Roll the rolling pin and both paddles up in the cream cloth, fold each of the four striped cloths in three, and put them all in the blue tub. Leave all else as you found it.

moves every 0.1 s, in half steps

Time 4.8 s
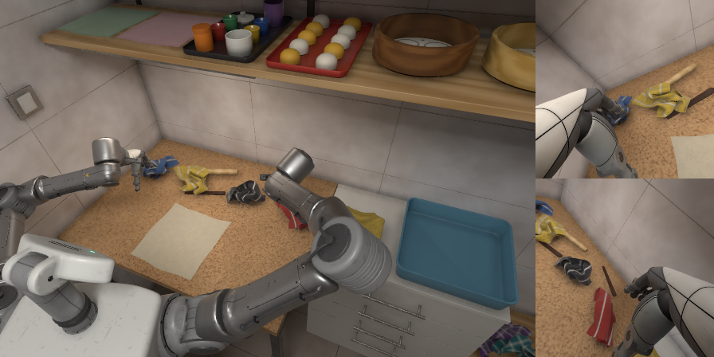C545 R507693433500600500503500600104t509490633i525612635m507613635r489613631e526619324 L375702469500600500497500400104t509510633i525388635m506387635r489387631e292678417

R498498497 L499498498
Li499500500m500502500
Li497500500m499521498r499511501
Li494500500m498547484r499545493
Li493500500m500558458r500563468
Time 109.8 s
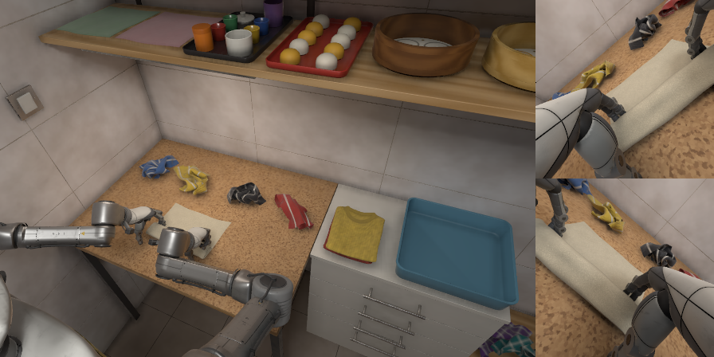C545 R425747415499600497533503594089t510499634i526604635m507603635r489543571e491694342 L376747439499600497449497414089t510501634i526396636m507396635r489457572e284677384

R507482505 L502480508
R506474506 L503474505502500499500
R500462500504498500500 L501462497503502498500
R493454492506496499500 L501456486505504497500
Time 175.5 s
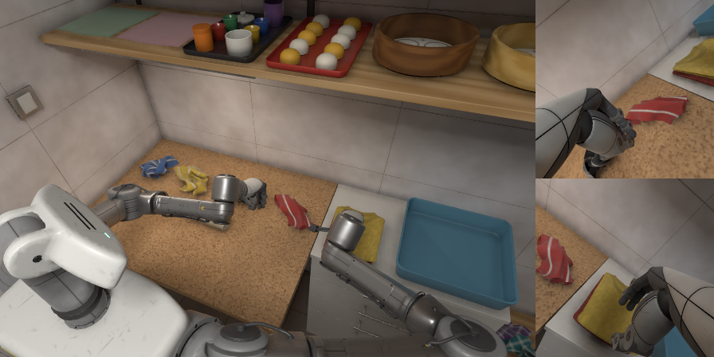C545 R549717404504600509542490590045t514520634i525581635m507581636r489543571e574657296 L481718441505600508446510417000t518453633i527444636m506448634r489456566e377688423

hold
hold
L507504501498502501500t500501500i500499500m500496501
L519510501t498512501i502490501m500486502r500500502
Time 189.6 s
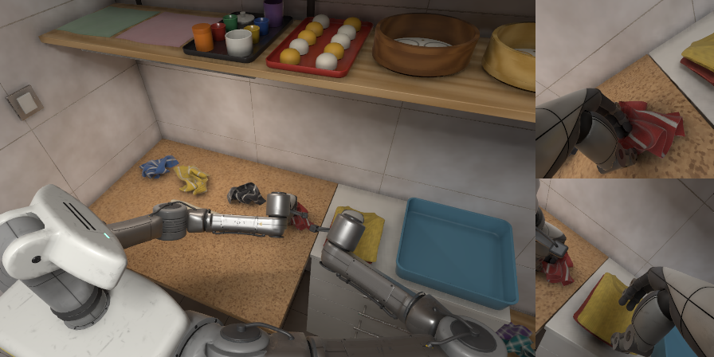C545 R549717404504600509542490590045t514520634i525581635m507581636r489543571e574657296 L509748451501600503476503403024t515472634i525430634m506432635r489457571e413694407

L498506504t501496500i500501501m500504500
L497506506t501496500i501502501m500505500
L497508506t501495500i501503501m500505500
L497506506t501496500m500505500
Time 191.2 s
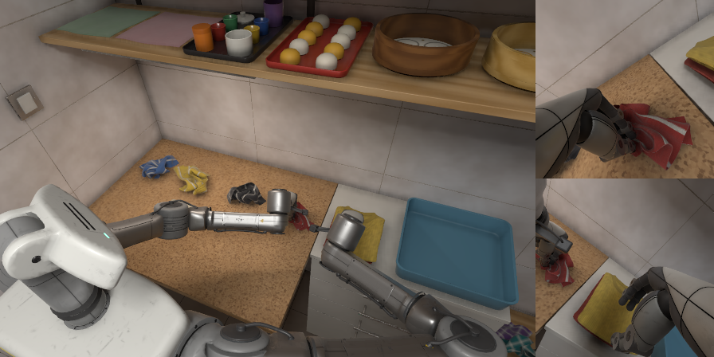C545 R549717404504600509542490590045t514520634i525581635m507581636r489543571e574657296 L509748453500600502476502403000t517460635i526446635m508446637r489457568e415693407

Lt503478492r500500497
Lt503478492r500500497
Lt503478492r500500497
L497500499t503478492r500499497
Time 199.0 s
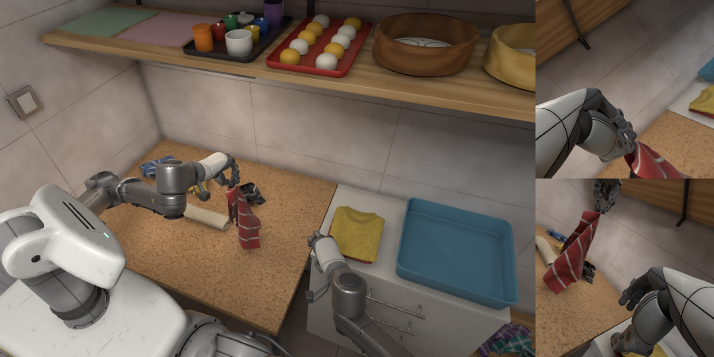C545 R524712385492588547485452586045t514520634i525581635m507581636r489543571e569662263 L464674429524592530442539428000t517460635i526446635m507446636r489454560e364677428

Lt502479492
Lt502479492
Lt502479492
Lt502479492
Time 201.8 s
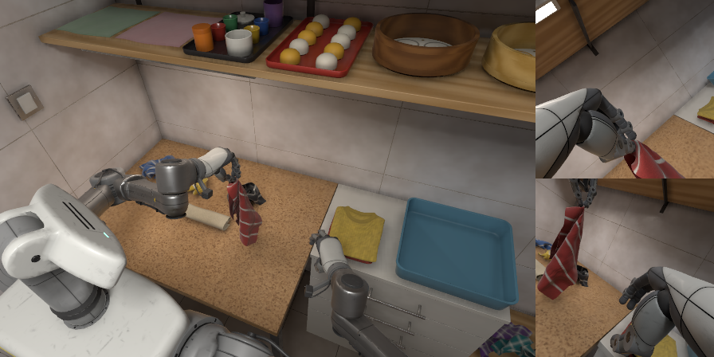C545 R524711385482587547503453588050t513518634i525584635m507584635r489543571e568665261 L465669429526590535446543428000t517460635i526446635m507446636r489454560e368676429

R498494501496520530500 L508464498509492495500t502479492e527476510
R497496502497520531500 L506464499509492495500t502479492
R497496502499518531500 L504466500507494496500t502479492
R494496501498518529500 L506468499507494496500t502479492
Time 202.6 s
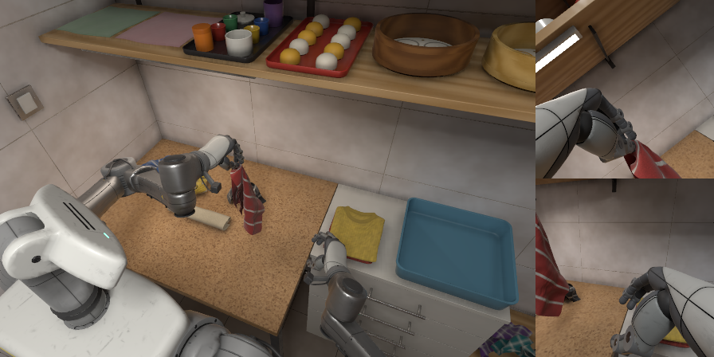C545 R522710386459575551544467584050t513518634i525584635m507584635r489543571e563677257 L469656430527584547457554428000t517460635i526446635m507446636r489454560e379668431

R490498503500514525500 L502474499506494494500t502479492
R490498503502514524500 L503474498506494494500t502479492
R490498503502514524500 L503474498505494497500t502479492
R489500504502514524500e479540500 L503476498505496497500t502479492
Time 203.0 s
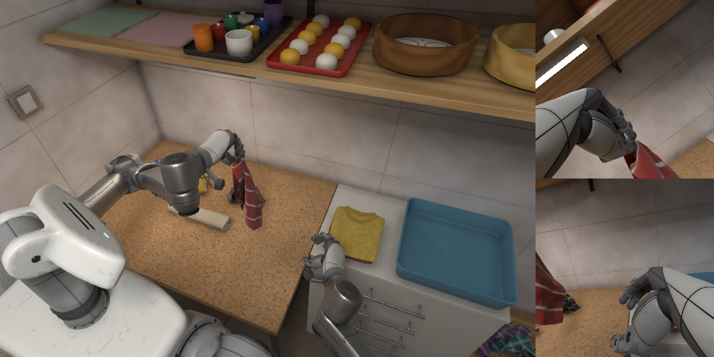C545 R520710388451566557559476577050t513518634i525584635m507584635r489543571e559685256 L471650430527581552462559429000t517460635i526446635m507446636r489454560e383665432

R489500504503514521500e478540501 L502480499505496497500t502479492
R487500505503514521500 L502480499505496497500t502479492
R487500505503512521500 L502480499505496497500t502479492
R487500505505512520500 L502482499503496498500t502479492e509482504
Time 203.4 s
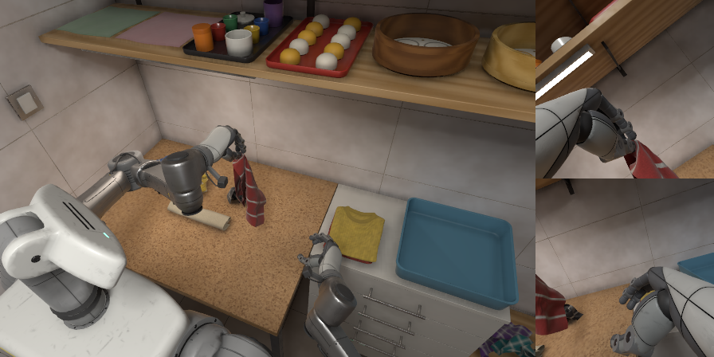C545 R518710389447557563568484572050t513518634i525584635m507584635r489543571e554694256 L472646430527579555464561430000t517460635i526446635m507446636r489454560e386663432

R487500505506512519500 L501484497503496498500t502479492
R485500506505510518500 L499486498t502479492
R485500506505510518500 L499488498503498498500t502479492
R483500507505510518500 L500488500t502479492
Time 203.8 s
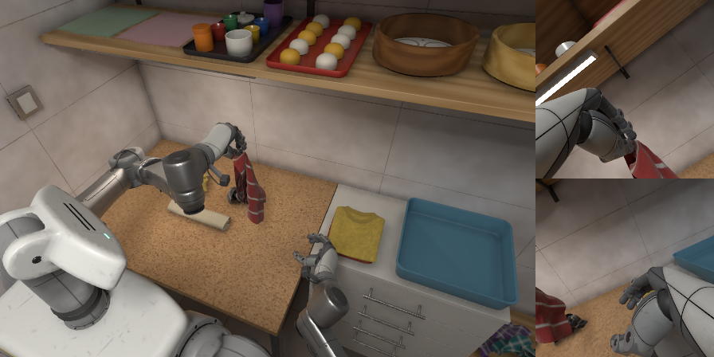C545 R515710391445546570576492565050t513518634i525584635m507584635r489543571e546703256 L472643430527577557467563430000t517460635i526446635m507446636r489454560e388660432

R483500507505510518500 L499490498502498499500t502479492
R483500507504510516500 L499492498502498499500t502479492e498484504
R483500507506508515500 L497494499t502479492e493482504
R482500505506508515500 L497496499t502479492e493486504
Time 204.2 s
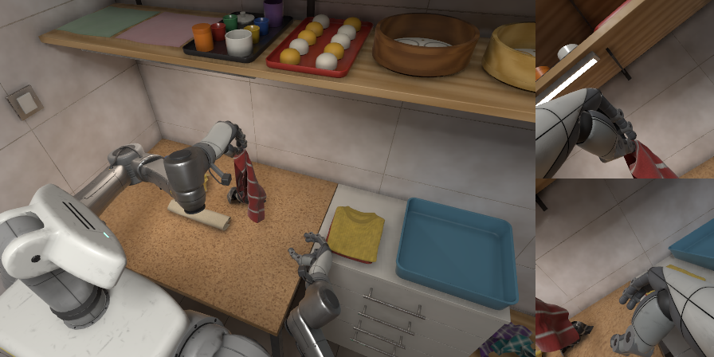C545 R512710393445537575580499560050t513518634i525584635m507584635r489543571e538712256 L473642431527577558468564430000t517460635i526446635m507446636r489454560e388657433

R479502507508508514500 Lt502479492
R476502511509508511500 Lt502479492
R472506516509508511500 Lt502479492
R468510516510508510500e432546518 Lt502479492
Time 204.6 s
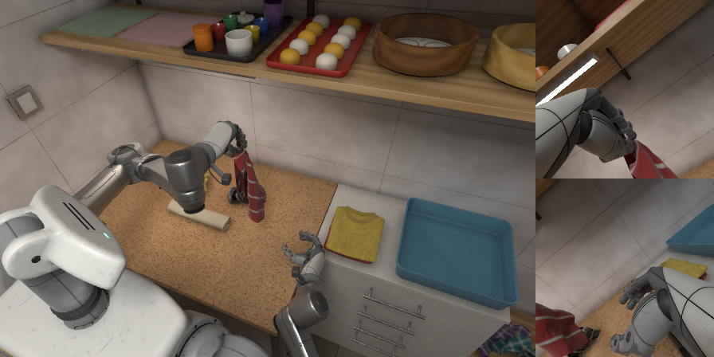C545 R508710396446528580583503555050t513518634i525584635m507584635r489543571e526721258 L473642431527577558468564430000t517460635i526446635m507446636r489454560e388656433

R462514519514508508500 Lt502479492
R459514521513506506500 Lt502479492
R461514520513506506500 Lt502479492
R464514518512504505500 Lt502479492
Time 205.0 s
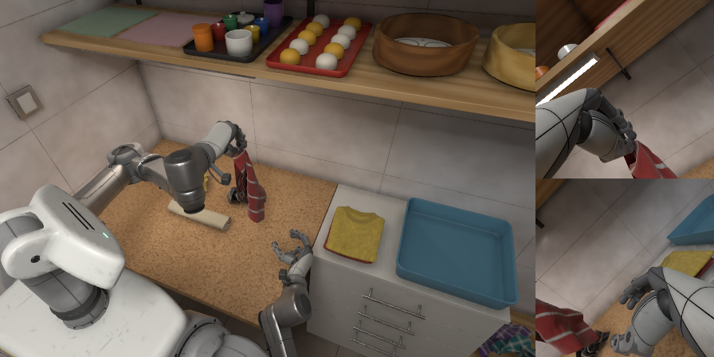C545 R500713400449517584586502551050t513518634i525584635m507584635r489543571e509731262 L473642431527577558468564430000t517460635i526446635m507446636r489454560e388656433

R469512515511504503500 Lt502479492
R476506514510504501500 Lt502479492
R483504507 Lt502479492
Lt502479492
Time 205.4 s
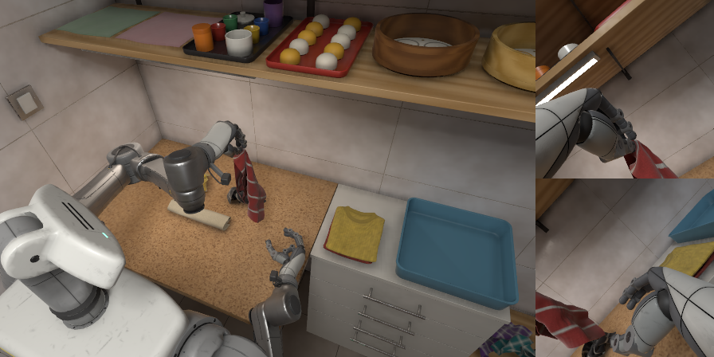C545 R496715403451513586587500550050t513518634i525584635m507584635r489543571e495735264 L473642431527577558468564430000t517460635i526446635m507446636r489454560e388656433

Lt502479492
Lt502479492
Lt502479492
Lt502479492
R500498500 Lt502479492
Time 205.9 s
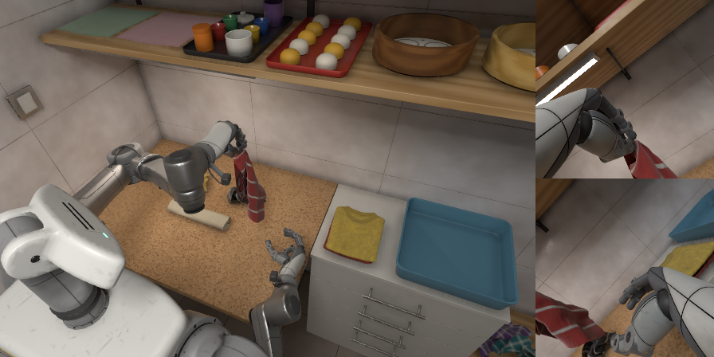C545 R496715403451513586587500550050t513518634i525584635m507584635r489543571e495735264 L473642431527577558468564430000t517460635i526446635m507446636r489454560e388656433

R502498499 Lt502479492
Lt502479492
Lt502479492
Lt502479492
Lt502479492
Lt502479492
Lt502479492
Lt502479492
Lt502479492
Lt502479492
Lt502479492
Lt502479492
Lt502479492
Lt502479492
Lt502479492
Re513498502 Lt502479492
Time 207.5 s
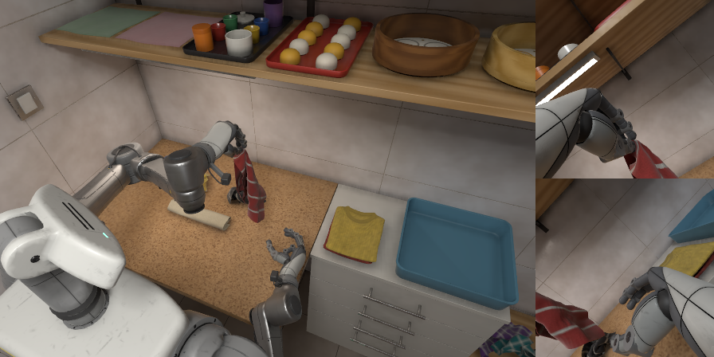C545 R497715403451513586587500550050t513518634i525584635m507584635r489543571e495735264 L473642431527577558468564430000t517460635i526446635m507446636r489454560e388656433

Re539490501 Lt502479492
Re567482501 Lt502479492
Re582478502 Lt502479492
Re589472507 Lt502479492
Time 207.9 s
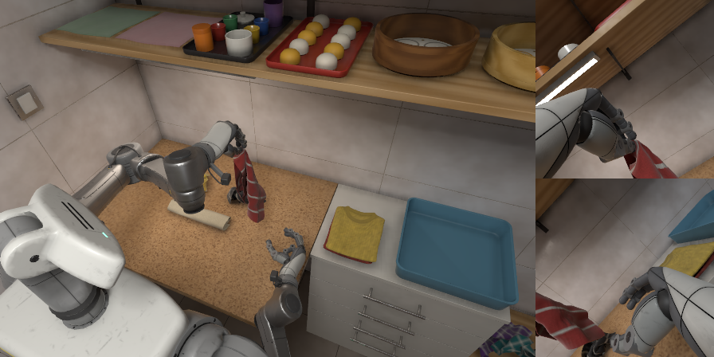C545 R497715403451513586587500549050t513518634i525584635m507584635r489543571e506732264 L473642431527577558468564430000t517460635i526446635m507446636r489454560e388656433

Re594466511 Lt502479492
Re598460518 Lt502479492
R490500499501502502500e566472520 Lt502479492
R478502498501506502500e514496517 Lt502479492
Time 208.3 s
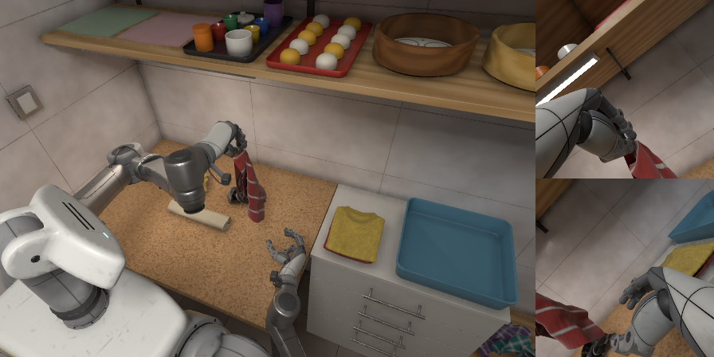C545 R497715403451512586587500549050t513518634i525584635m507584635r489543571e523725267 L473642431527577558468564430000t517460635i526446635m507446636r489454560e388656433

R463504500500510500500 Lt502479492
R452504504499514498500 Lt502479492
R447506507500516500500 Lt502479492
R446506510502518499500e421536527 Lt502479492
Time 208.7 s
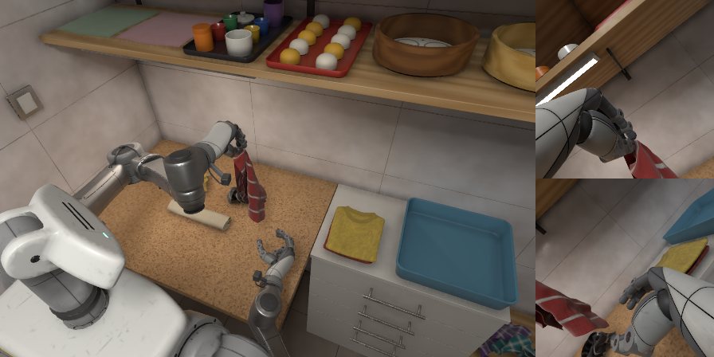C545 R488716404460512591592501540050t513518634i525584635m507584635r489543571e513731270 L473642430527577558468564430000t517460635i526446635m507446636r489454560e388656433

R450506510502518499500e425530526 Lt502479492
R455504510500516500500e432524527 Lt502479492
R462504510500512500500e444516523 Lt502479492
R471504510500510500500e455512521 Lt502479492
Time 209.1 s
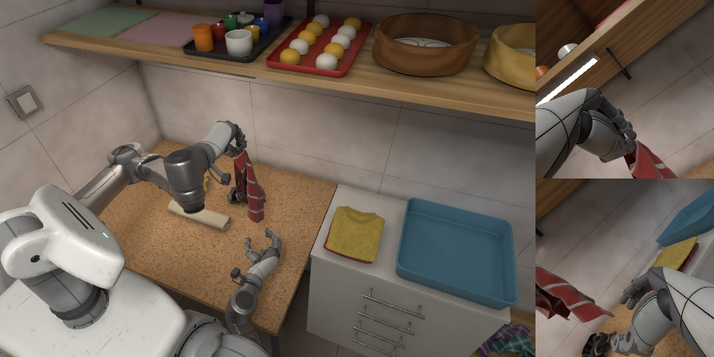C545 R480717406470512595595500530050t513518634i525584635m507584635r489543571e498736274 L473642431527577558468564430000t517460635i526446635m507446636r489454560e388656433

R481502515503510501500e465510524 Lt502479492
R488502523503508501500 Lt502479492
R494500531503506501500 Lt502479492
R502500536503504501500 Lt502479492
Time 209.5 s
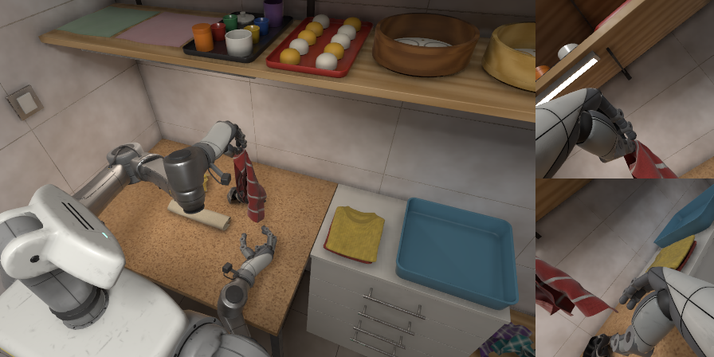C545 R477718411477510597597500523050t513518634i525584635m507584635r489543571e492738280 L473642431527577558468564430000t517460635i526446635m507446636r489454560e388656433

R507500537 Lt502479492
R510500534500502500500 Lt502479492
R510498529 Lt502479492
R510496526e509498532 Lt502479492
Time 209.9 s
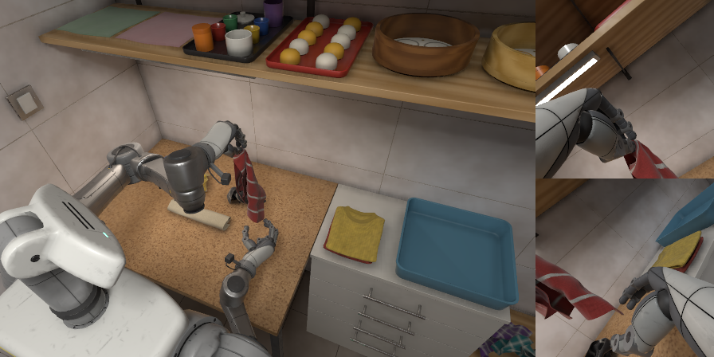C545 R479718419478509597598500522050t513518634i525584635m507584635r489543571e491738287 L473642431527577558468564430000t517460635i526446635m507446636r489454560e388656433

R510496526 Lt502479492
R512496525 Lt502479492
R511494524 Lt502479492
R509494520 Lt502479492
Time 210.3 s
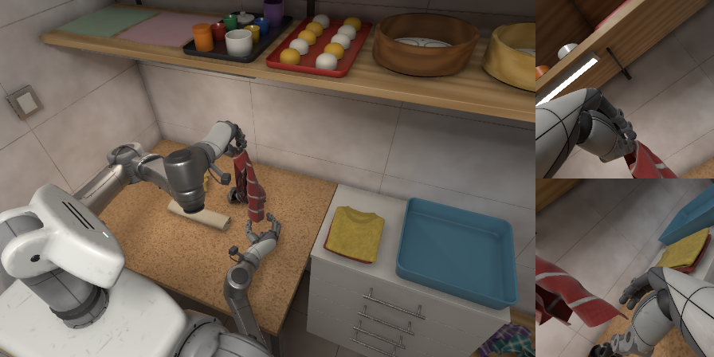C545 R481718425478509597598500522050t513518634i525584635m507584635r489543571e493738292 L473642431527577558468564430000t517460635i526446635m507446636r489454560e388656433

R507496517 Lt502479492
R505496513 Lt502479492
R502494508 Lt502479492
R501496502 Lt502479492
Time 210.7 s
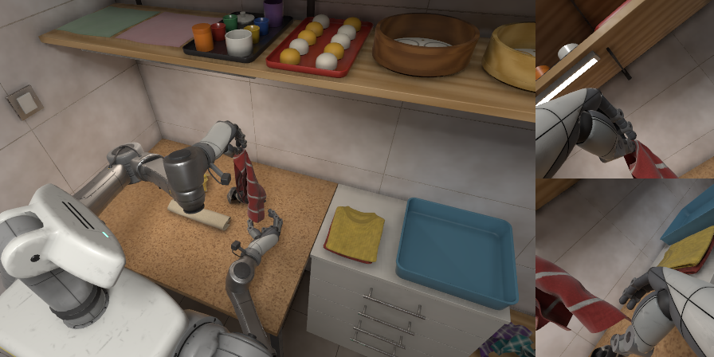C545 R483717428478510597598500522050t513518634i525584635m507584635r489543571e493737295 L473642431527577558468564430000t517460635i526446635m507446636r489454560e388656433

Lt502479492
Lt502479492
Rt500501500 Lt502479492
Rt501504500i500497500m500496500 Lt502479492
Rt501505500i500496500m500495500 Lt502479492
Ri500495500m500495500 Lt502479492
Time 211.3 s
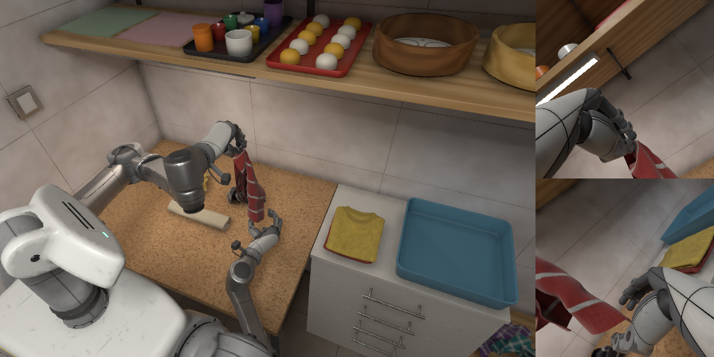C545 R483717428478510597598500522044t514521634i525581635m507581635r489543571e493737295 L473642431527577558468564430000t517460635i526446635m507446636r489454560e388656433

Rt501504500i500496500m500495500 Lt502479492
Ri500496500m500495500 Lt502479492
Rt500503500i500496500m500495500 Lt502479492
Rt500503500i500496500m500495500 Lt502479492
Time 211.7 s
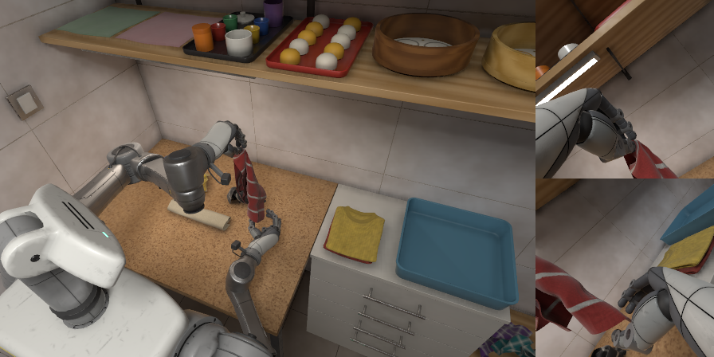C545 R483717428478510597598500522034t514525634i525576635m507574635r489543571e493737295 L472642431527577558468564430000t517460635i526446635m507446636r489454560e388656433

Rt501503500i500496500m500495500 Lt502479492
Rt501504500i500496500m500495500 Lt502479492
Ri500496500m500495500 Lt502479492
Rt501503500i500496500m500495500 Lt502479492
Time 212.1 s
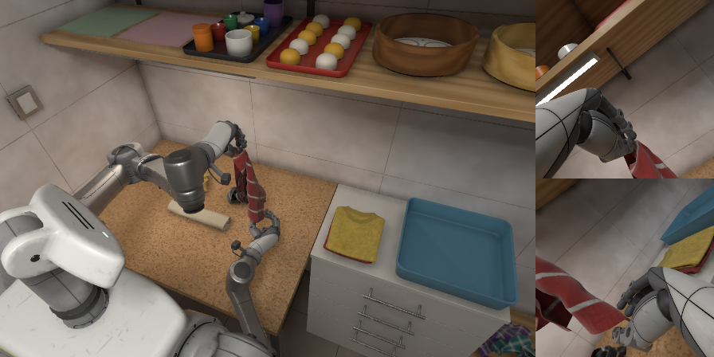C545 R483717428478510597598500522026t515528634i525572635m507569635r489543571e493737295 L472642431527577558468564430000t517460635i526446635m507446636r489454560e388656433

Rt501503500i500496500m500495500 Lt502479492
Rt501504500i500496500m500495500 Lt502479492
Ri500496500m500495500 Lt502479492
Rt501504500i500496500m500495500 Lt502479492
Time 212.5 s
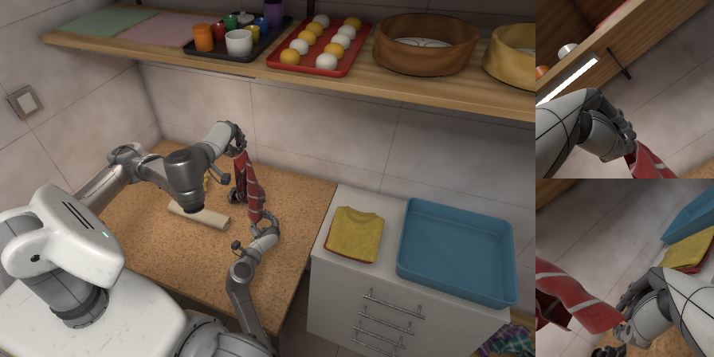C545 R483717428478510597598500522015t516533634i525566635m507562636r489543571e493737295 L472642431527577558468564430000t517460635i526446635m507446636r489454560e388656433

Rt501504500i500495500m500494499 Lt502479492
Ri500495500m500494499 Lt502479492
Rt501503500i500495500m500496500 Lt502479492
Rt501503500i500495500m500496500 Lt502479492
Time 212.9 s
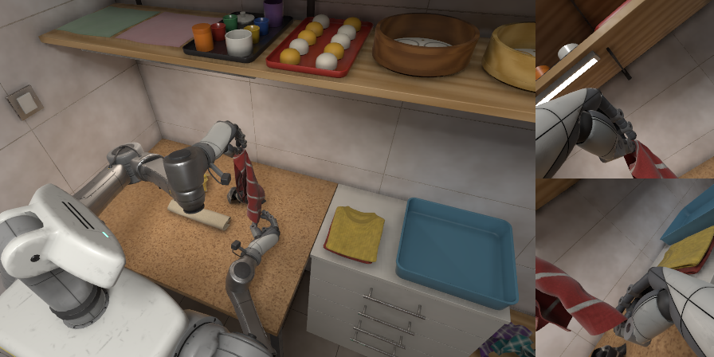C545 R483717428478510597598500522005t516537634i526560635m507555635r489543571e493737295 L472642431527577558468564430000t517460635i526446635m507446636r489454560e388656433

Rt501504500i500495500m500496500 Lt502479492
Ri500495500 Lt502479492
Rt501504500i500494499 Lt502479492
Rt501506500i500494499 Lt502479492
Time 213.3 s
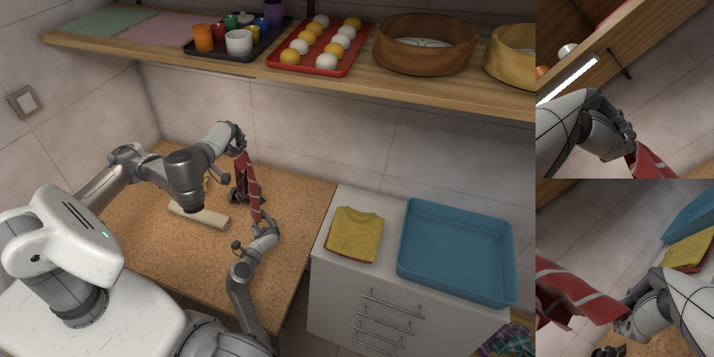C545 R483717428478510597598500522000t516538635i526555636m507553636r489543571e493737295 L472642431527577558468564430000t517460635i526446635m507446636r489454560e388656433

Lt502479492
Rt501507498i498496499m500495498r500500499 Lt502479492
Rt502515495i497493498m499491496r500500497 Lt502479492
Rt503522492i497491496m498488494 Lt502479492
